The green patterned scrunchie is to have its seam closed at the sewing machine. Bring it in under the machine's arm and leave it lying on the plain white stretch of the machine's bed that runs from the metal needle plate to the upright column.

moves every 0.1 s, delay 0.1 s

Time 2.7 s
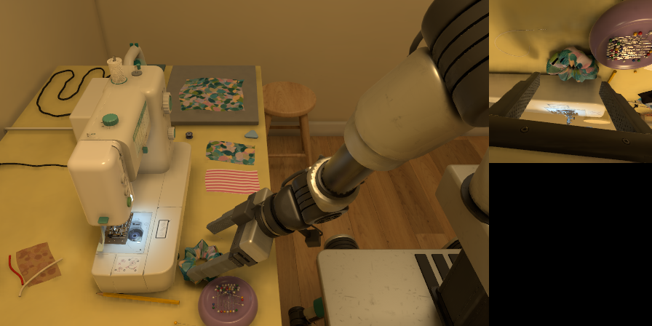C540 R479653370431571517476500403102e547526318

R496516502
R498508501
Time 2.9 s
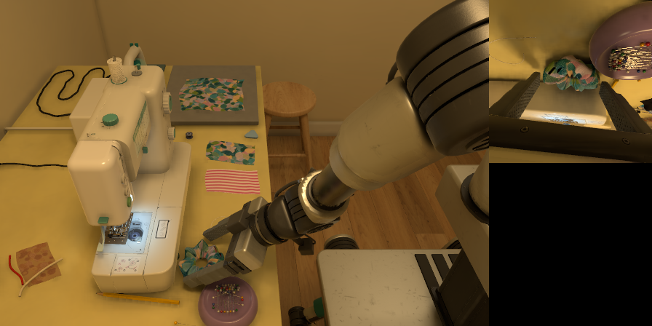C540 R478658370431571517476500403102e544531318

hold
hold
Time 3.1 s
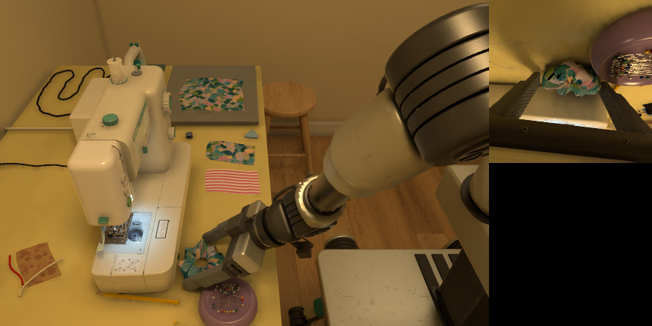C540 R477660370431571517476500403102e543533318

hold
R500502500500500500460
R500503500500500500460
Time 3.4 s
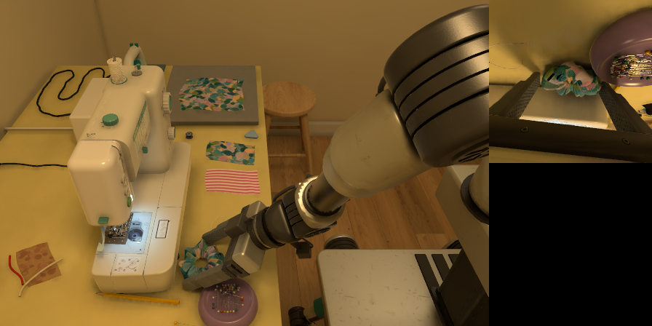C540 R477660370431571517476500403102e543533318

R500503500500500500460
R500501500500500500490
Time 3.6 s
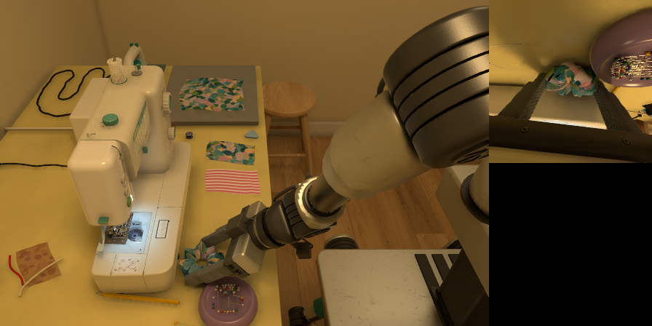C540 R477661370431571517476500403071e542534318

R500500500500500500490
R500500500500500500490
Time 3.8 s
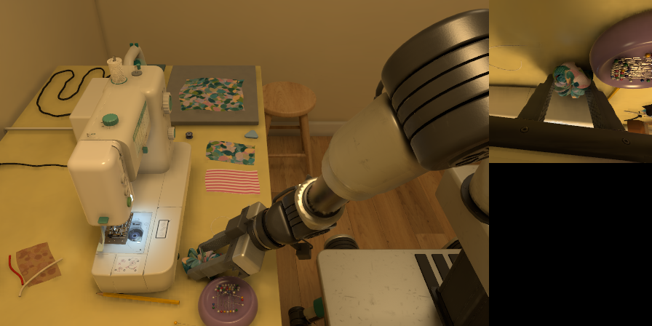C540 R477661370431571517476500403056e542534318

R500500500500500500490
R500500500500500500490
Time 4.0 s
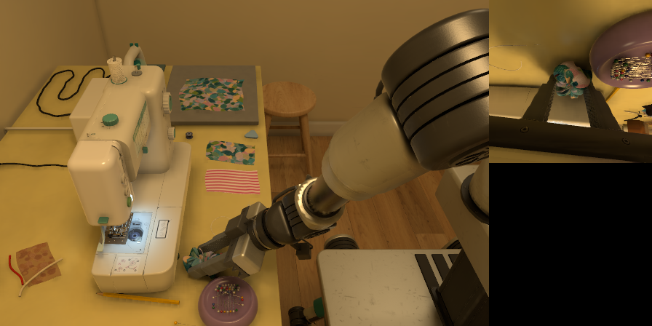C540 R477661370431571517476500403046e542534318

R500500500500500500490
R500500500500500500490
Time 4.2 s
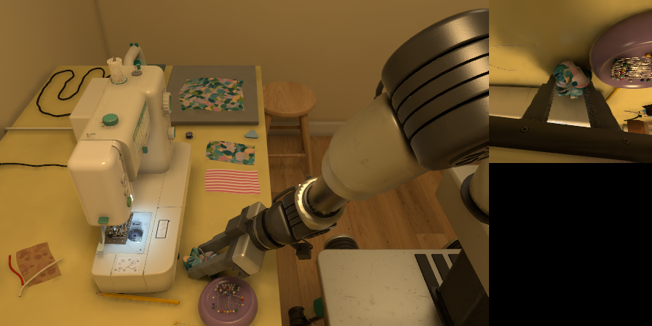C540 R477661370431571517476500403045e542534318

R500500500500500500490
R500500500500500500490
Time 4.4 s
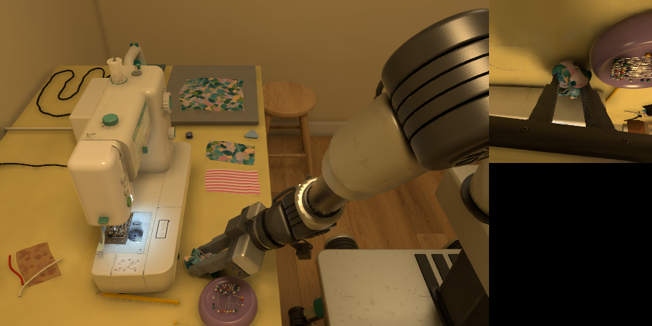C540 R477661370431571517476500403035e542534318

R500500500500500500490
R500500500500500500490
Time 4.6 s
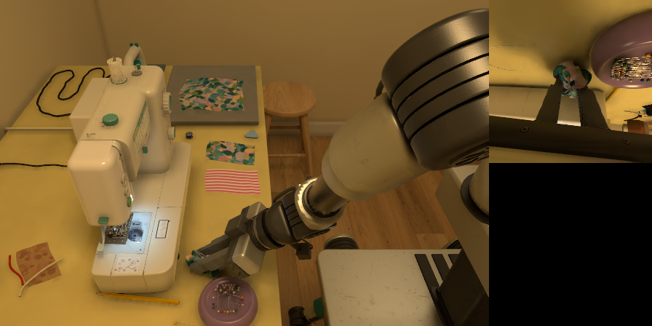C540 R477661370431571517476500403025e542534318

R500500500500500500497
R500498500
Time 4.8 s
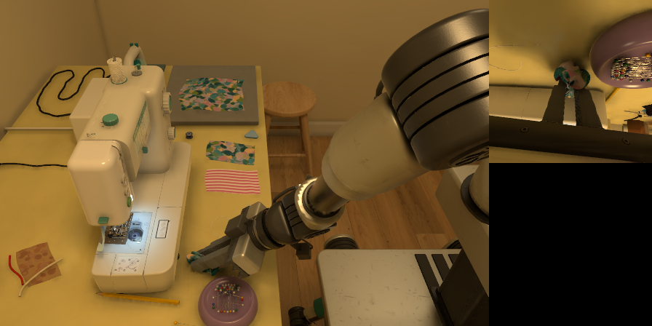C540 R477661370431571517476500403015e542534318

R500490499
R501479499
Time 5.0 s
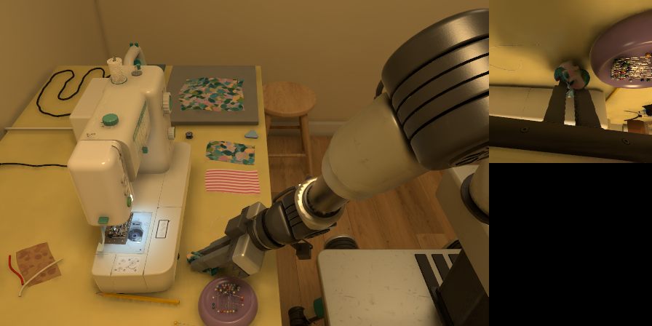C540 R477661370431571517476500403013e542534318

R501465499
R502454500
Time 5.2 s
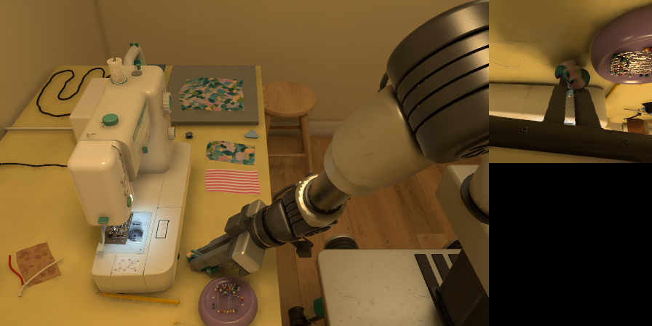C540 R477658370431571517476500403013e544531318

R499449503e529452515
R496451508
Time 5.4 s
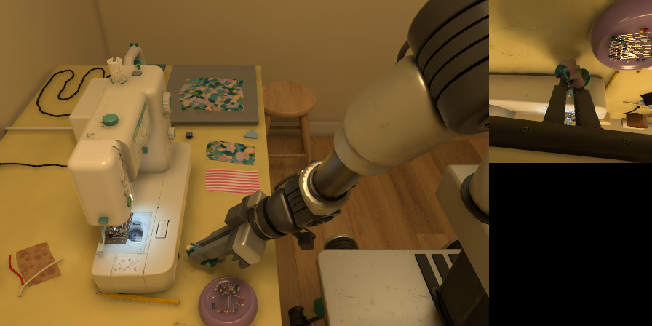C540 R477651370431571517476500403013e547524320

R490463513
R486476517
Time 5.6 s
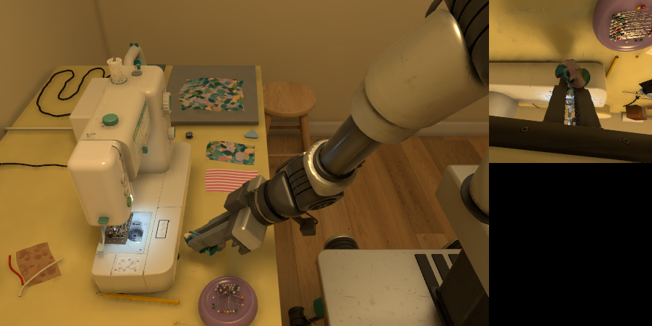C540 R477643371431571517476500403013e552516323

R488488515
hold
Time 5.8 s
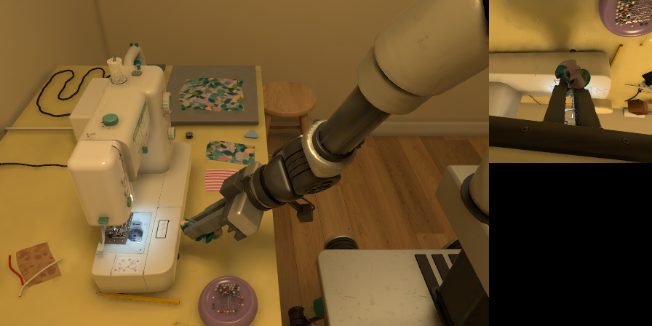C540 R475638373431571517476500403013e554512327

hold
hold
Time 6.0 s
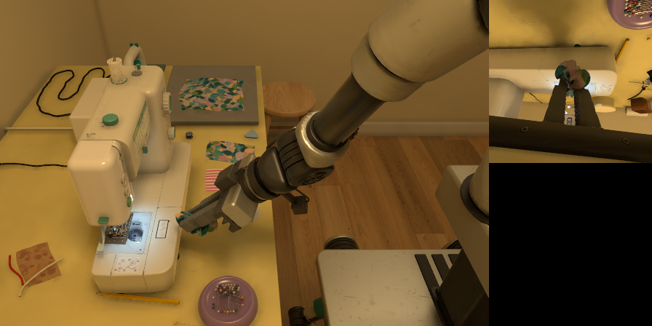C540 R473637375432571517476500403013e553511329

hold
R489500512500497500500
R478500524500493500500
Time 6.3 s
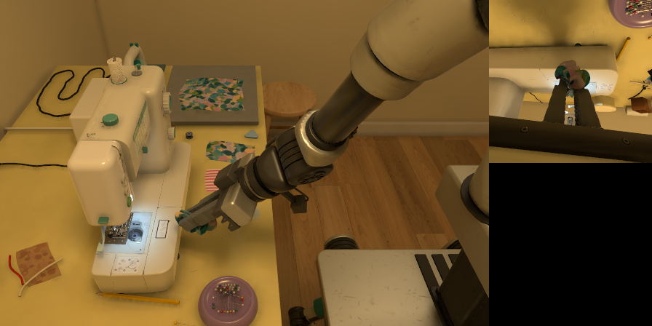C540 R473637375431571517476500403013e553511329

R465500539500487500500
R459499545500483500500e469507566
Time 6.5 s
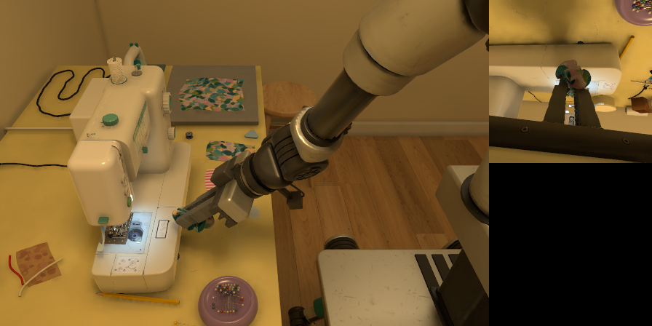C540 R470637378431571515478500402013e551511333

R456499550500483500500e471511568
R457500551500485500500e475515563
